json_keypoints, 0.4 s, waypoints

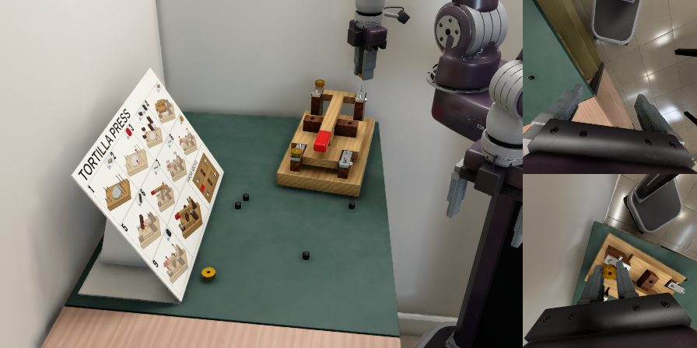R -41 -476 1036, -1 1 -100, 39 92 0, 24. L 349 14 1057, 0 0 -100, 0 100 0, 94. Base. Camera 1078 224 1602, -60 -57 -56, -68 73 -1
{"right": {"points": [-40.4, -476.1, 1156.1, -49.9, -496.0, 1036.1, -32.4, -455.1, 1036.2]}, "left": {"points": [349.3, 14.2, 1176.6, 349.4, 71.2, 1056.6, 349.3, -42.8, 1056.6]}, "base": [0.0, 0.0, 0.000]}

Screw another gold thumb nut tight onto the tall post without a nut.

{"right": {"points": [-40.4, -476.2, 1138.1, -45.1, -484.7, 1018.1, -37.2, -466.3, 1018.2]}, "left": {"points": [349.6, 14.3, 1176.5, 349.6, 71.2, 1056.5, 349.6, -42.8, 1056.6]}}
